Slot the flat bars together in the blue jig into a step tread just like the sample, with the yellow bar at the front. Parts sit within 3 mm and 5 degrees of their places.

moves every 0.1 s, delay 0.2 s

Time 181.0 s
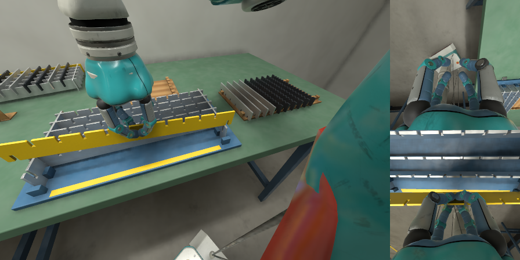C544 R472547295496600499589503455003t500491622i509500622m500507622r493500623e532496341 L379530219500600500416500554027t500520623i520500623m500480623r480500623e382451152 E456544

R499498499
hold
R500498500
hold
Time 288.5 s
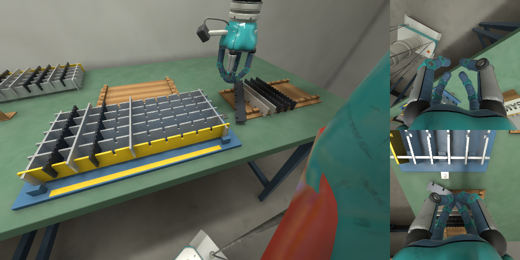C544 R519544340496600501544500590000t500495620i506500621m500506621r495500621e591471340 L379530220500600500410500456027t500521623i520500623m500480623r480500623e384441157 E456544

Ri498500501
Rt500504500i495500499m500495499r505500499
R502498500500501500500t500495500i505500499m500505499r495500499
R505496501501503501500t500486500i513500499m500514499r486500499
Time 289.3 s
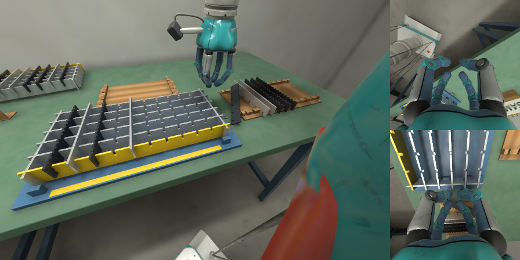C544 R510542335495600504548499588021t500482624i516500623m500517623r484500623e584476343 L379530220500600500410500456027t500521623i520500623m500480623r480500623e384441157 E456544

R546513514502520511500
R542514512502518510500
R534513509501514508500
R523511506500509506500
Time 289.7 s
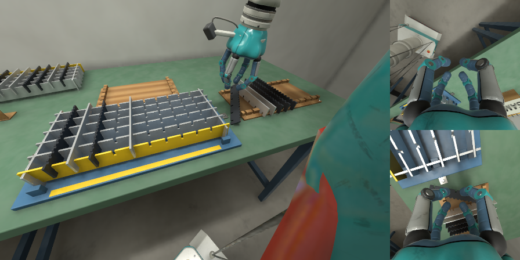C544 R526546341483598510569504572030t500479624i521500623m500522623r479500623e602464334 L379530220500600500410500456027t500521623i520500623m500480623r480500623e384441157 E456544

R513508504501506504500
R506504502
hold
hold
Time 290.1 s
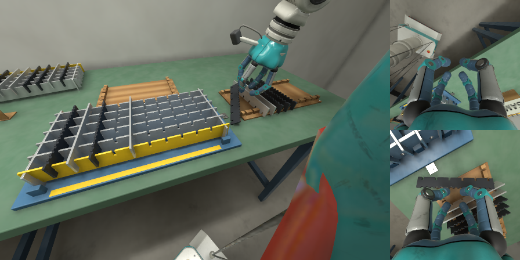C544 R536551344476596515579510561030t500479624i522500624m500522623r478500623e607457328 L379530220500600500410500456027t500521623i520500623m500480623r480500623e384441157 E456544

R495505501498500500500
R491512502
R491515503498500500500
R495514502
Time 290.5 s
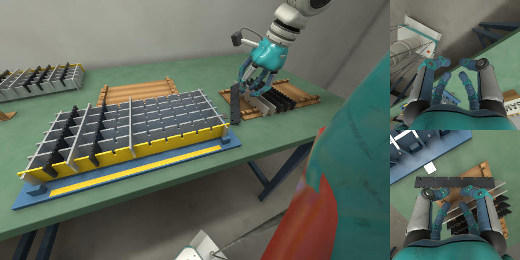C544 R536553344476596514579511560030t500479624i522500624m500522623r478500623e607458328 L379530220500600500410500456027t500521623i520500623m500480623r480500623e384441157 E456544

R497513501
R497512501
R498509501
R498507501
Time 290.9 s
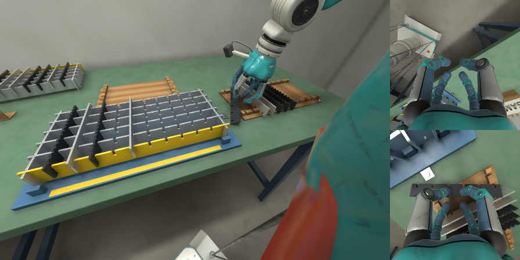C544 R533559345476596512579512560030t500479624i522500624m500522623r478500623e605466331 L379530220500600500410500456027t500521623i520500623m500480623r480500623e384441157 E456544

R499505501
R499503500
R499501500
R499500500
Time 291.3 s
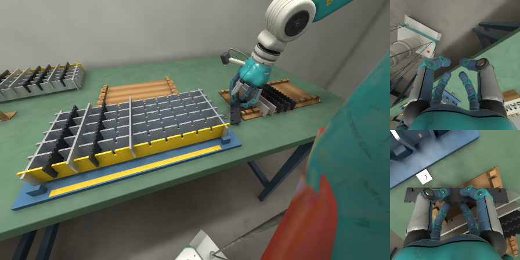C544 R532563346476596513579512560030t500479624i522500624m500522623r478500623e605470332 L379530220500600500410500456027t500521623i520500623m500480623r480500623e384441157 E456544

R498499500
R496498500
R496496500
R496494500
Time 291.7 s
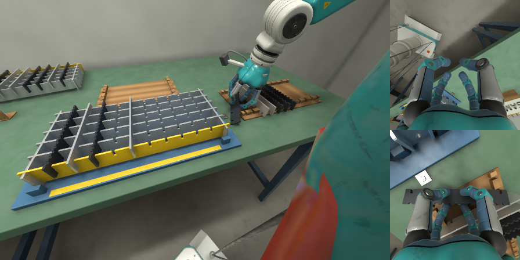C544 R532564346476596513579512560030t500479624i522500624m500522623r478500623e604471332 L379530220500600500410500456027t500521623i520500623m500480623r480500623e384441157 E456544

R497493500
R498494500
R499495500
hold
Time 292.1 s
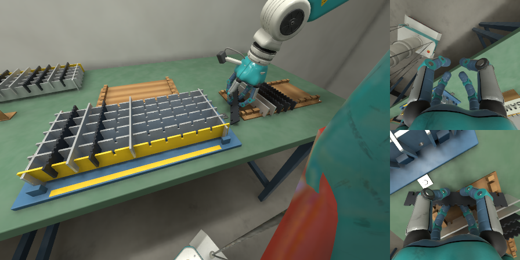C544 R530562346476596513579512560030t500479624i522500624m500522623r478500623e604471333 L379530220500600500410500456027t500521623i520500623m500480623r480500623e384441157 E456544

R500498499
Rt500505500i495500500m500496500r505500500
Rt500506500i494500500m500495500
R500499500t500506500i494500500m500495500r506500500
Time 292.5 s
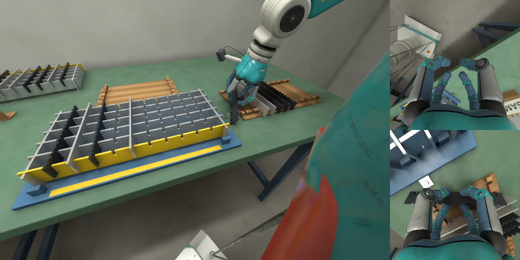C544 R529561346476596513579512560030t500479624i522500624m500522623r478500623e604471333 L379530220500600500410500456027t500521623i520500623m500480623r480500623e384441157 E456544

Rt500506500i494500500m500494500r506500500
Rt500506500i494500500m500494500r506500500
Rt500506500i494500500m500494500r506500500
Rt500506499i493500499m500494499r506500499
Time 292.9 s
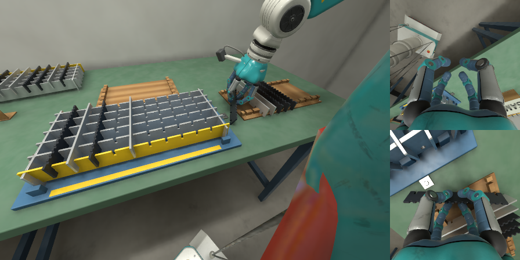C544 R529561346476596513579512560018t500485624i516500624m500517623r484500624e603471333 L379530220500600500410500456027t500521623i520500623m500480623r480500623e384441157 E456544

Rt500506499i493500499m500494499r507500499
Rt500501499i494500499m500499499r502500499
Rt500505497i493500496m500493496r508500496
Rt500513492i483500488m500482489r518500488
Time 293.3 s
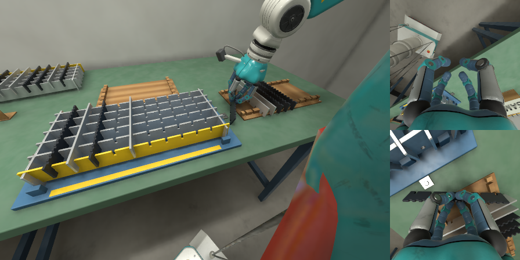C544 R529561346476596513579512560008t500491624i509500624m500512624r489500624e603471333 L379530220500600500410500456027t500521623i520500623m500480623r480500623e384441157 E456544

Rt500519487i475500480m500473481r527500480
Rt500520486i473500479m500473480r528500479
R501496499t500519487i474500480m500474481r527500480
R501494499
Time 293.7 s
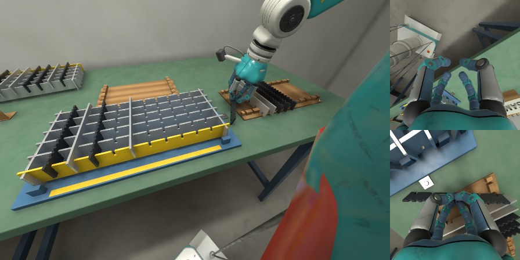C544 R529561346476596513579512560004t500493623i507500622m500510622r491500623e603471333 L379530220500600500410500456027t500521623i520500623m500480623r480500623e384441157 E456544

R501492499r526500481
R501490499
R502487499
R502485499
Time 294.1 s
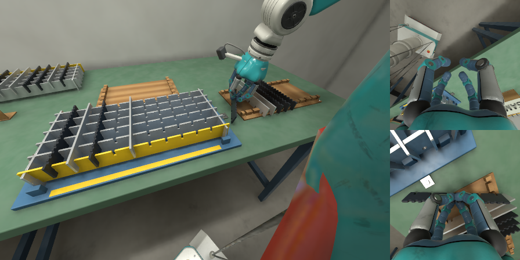C544 R529560346476596513579512560003t500493622i507500622m500509622r491500622e604469332 L379530220500600500410500456027t500521623i520500623m500480623r480500623e384441157 E456544

R502485499
R502487499
R501492499
hold
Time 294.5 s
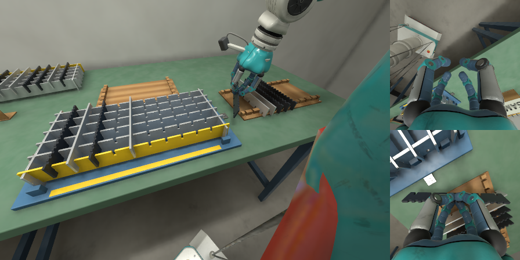C544 R530554346476596513579512560003t500493622i507500622m500509622r491500622e605465331 L379530220500600500410500456027t500521623i520500623m500480623r480500623e384441157 E456544

hold
hold
hold
R498493498
R493486496501499499500
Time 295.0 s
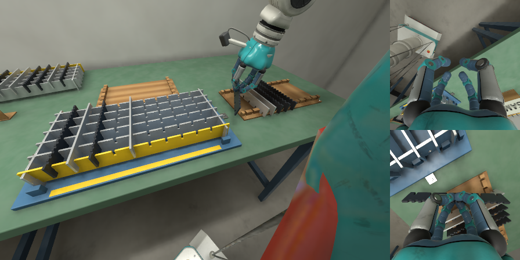C544 R530553346476596513579512560003t500493622i507500622m500509622r491500622e605463331 L379530220500600500410500456027t500521623i520500623m500480623r480500623e384441157 E456544

R482481492501497498500
R470479486500495497500
R458479481500493496500e470523522
R449479476501491495500 Le500500500
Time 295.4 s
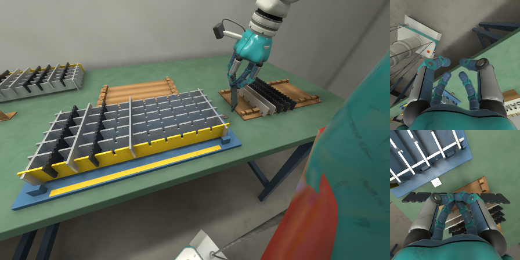C544 R525547343478597513578510562003t500493622i507500622m500509622r491500622e604463332 L379530220500600500410500456027t500521623i520500623m500480623r480500623e384441157 E456544

R444482475501490495500
R443486473500490494500e434531525
R442487473500491494500
R443490473500490495500
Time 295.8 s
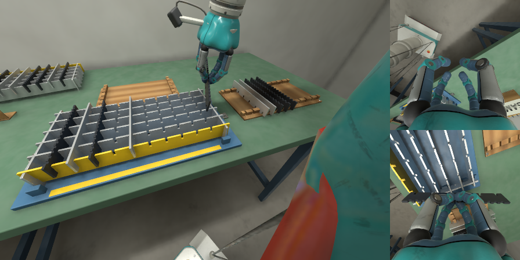C544 R503539333483598510569504572003t500493622i507500622m500509622r491500622e586476342 L379530220500600500410500456027t500521623i520500623m500480623r480500623e384441157 E456544

R442493472500490495500
R442496472500490495500
R442500472500490495500
R445505474500490495500
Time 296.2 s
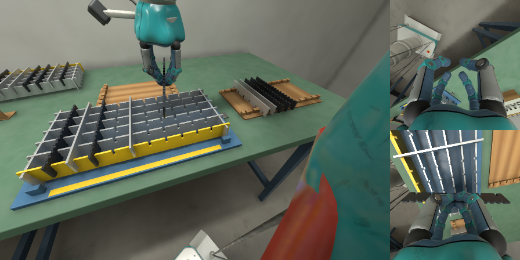C544 R478536321491599508558499582003t500493622i507500622m500509622r491500622e554484348 L379530220500600500410500456027t500521623i520500623m500480623r480500623e384441156 E456544

R455512478499492496500
R466517483499494498500
R480518490500496499500
R492514495
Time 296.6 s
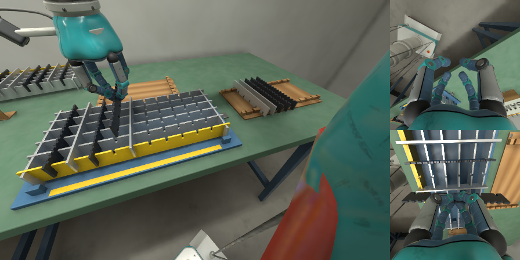C544 R457540311497600506546496589003t500493622i507500622m500509622r491500622e526487341 L379530220500600500410500456027t500521623i520500623m500480623r480500623e384441157 E456544

R498508498
hold
hold
hold
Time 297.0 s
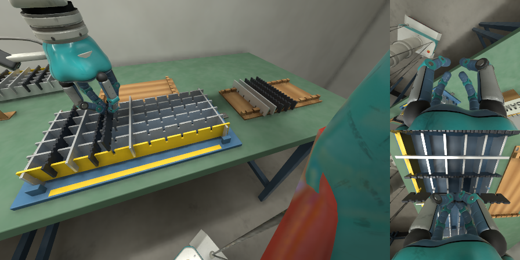C544 R453545309498600506544496590003t500493622i507500622m500509622r491500622e520490337 L379530220500600500410500456027t500521623i520500623m500480623r480500623e384441157 E456544

R501499500
R500502500499500500500
R500504499
R500505499
R500504499
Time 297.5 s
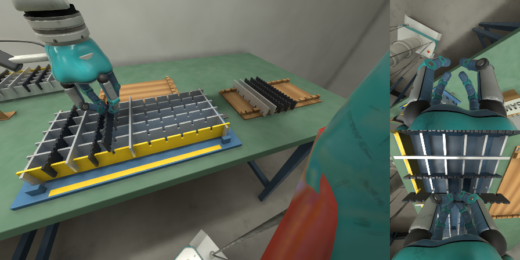C544 R452546309498600505544496590003t500493622i507500622m500509622r491500622e520491337 L379530220500600500410500456027t500521623i520500623m500480623r480500623e384441157 E456544

R502503499
R504502499499499500500
R504502499
R500502499
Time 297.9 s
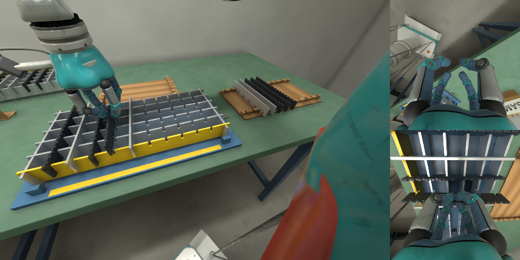C544 R453548309498600505544497590003t500493622i507500622m500509622r491500622e520492337 L379530220500600500410500456027t500521623i520500623m500480623r480500623e384441157 E456544

R497502500
R499502500
R503502499
R504502499i474499479m499475482r526499481
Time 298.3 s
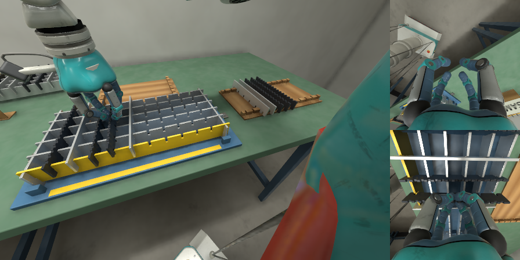C544 R452550309498600504543497590003t500493622i507500622m500509622r491500622e520493337 L379530220500600500410500456027t500521623i520500623m500480623r480500623e384441157 E456544

R501502500
R498502500
R498503499
R502502499499500500500
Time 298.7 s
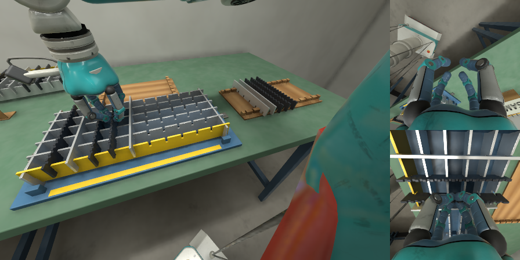C544 R453551309498600504543497590003t500493622i507500622m500509622r491500622e521494337 L379530220500600500410500456027t500521623i520500623m500480623r480500623e384441157 E456544

R504502500498501500500
R502503501497501499500
R501505501497500498500
R500505501497500499500t500516489i477499483m499478485r522499485
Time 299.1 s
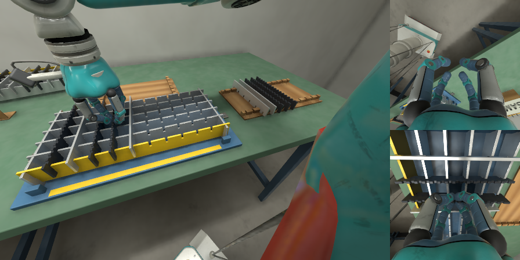C544 R453553309498600502544499590003t500493622i507500622m500509622r491500622e521495337 L379530220500600500410500456027t500521623i520500623m500480623r480500623e384441157 E456544

R501502501497500499500t500507496i489500494m500490495r510500495
R501499500t500499500i501500500m500501500r499500500
Rt500498500i502500500m500502500r498500500
Rt500497500i503500500m500503500r497500500
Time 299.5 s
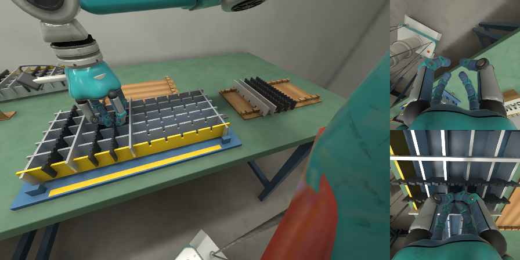C544 R453554309499600497544503590004t500492623i508500623m500510622r491500623e521496336 L379530220500600500410500456027t500521623i520500623m500480623r480500623e384441157 E456544

Ri503500500m500503500r496500500
Ri502500499
Rt500498500m500503500
R501497498t500489500i508500500m500510500r489500501
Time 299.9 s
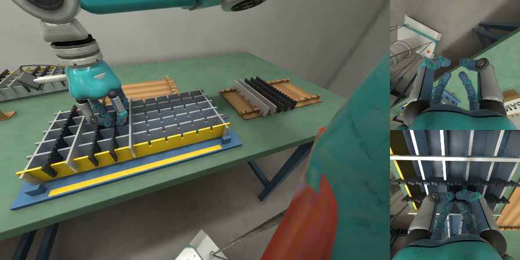C544 R453554309500600498544502590009t500490623i511500623m500512622r489500622e521496336 L379530220500600500410500456027t500521623i520500623m500480623r480500623e384441157 E456544

R501495498t500492501i503500501m500507501r492500502
R501490498t500491501i503500501m500508502r491500502
R502485499i502500501r493500503
R512485505t500501500i496500498m500498499r503500499
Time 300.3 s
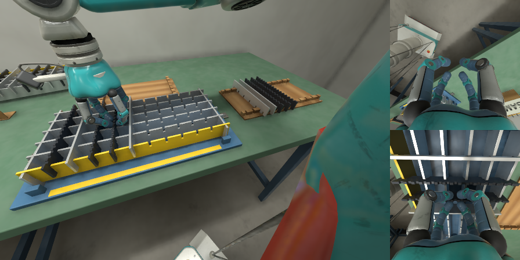C544 R453553309500600498544502590018t500485621i515500622m500517622r485500622e521495336 L379530220500600500410500456027t500521623i520500623m500480623r480500623e384441156 E456544

R526487512501500500500t500510496i487500493m500486494r515500493
R540490519501500499500t500502500i501500500m500498500r502500499
R549492524t500505498i493500497m500492497r509500496
R555494526500501499500t500496503i508500504m500505503r495500504
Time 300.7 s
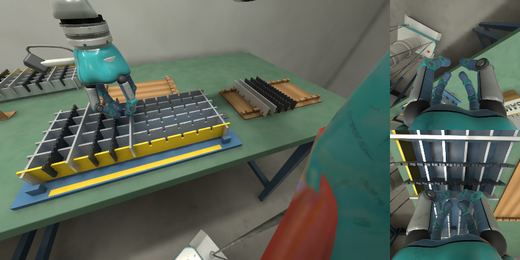C544 R460548313500600498543502590013t500487621i509500620m500513620r488500620e526492340 L379530220500600500410500456027t500521623i520500623m500480623r480500623e384441157 E456544

R556495526t500501500i499500500m500498499r501500500
R556497526500500498500t500497502i507500503m500504503r494500503
R556498527
R556498527501500498500
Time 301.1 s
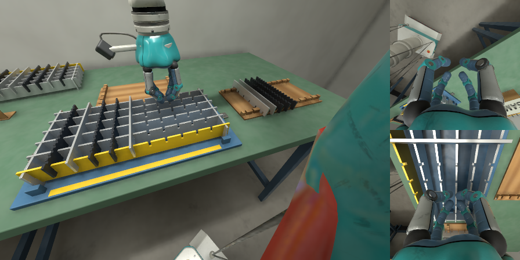C544 R483546324500600499544501590014t500486622i512500621m500513621r488500621e549488347 L379530220500600500410500456027t500521623i520500623m500480623r480500623e384441157 E456544

R557498527
R557499527
R556500527501500499500
R555500526501500498500
